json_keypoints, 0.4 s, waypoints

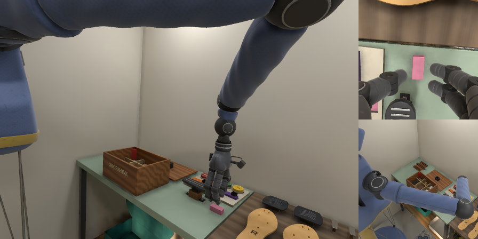R 614 -540 67, 0 0 -100, -100 6 0, 34, tips 0 -29 176, 15 28 178, -15 28 178. Base. Camera -37 -796 421, 81 58 -11, 58 -81 7
{"arm": {"points": [614.3, -540.1, 187.3, 641.1, -541.7, 67.2, 586.8, -538.2, 67.3], "thumb": [0.0, -29.2, 176.3], "index": [15.2, 27.7, 177.9], "middle": [-15.2, 27.7, 177.9]}, "base": [0.0, 0.0, 0.000]}

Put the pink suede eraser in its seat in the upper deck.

{"arm": {"points": [613.5, -540.0, 147.1, 640.4, -541.5, 27.1, 586.0, -538.1, 27.2], "thumb": [0.0, -28.7, 176.2], "index": [15.2, 27.8, 177.9], "middle": [-15.2, 27.2, 177.7]}, "base": [0.1, 0.0, 0.000]}
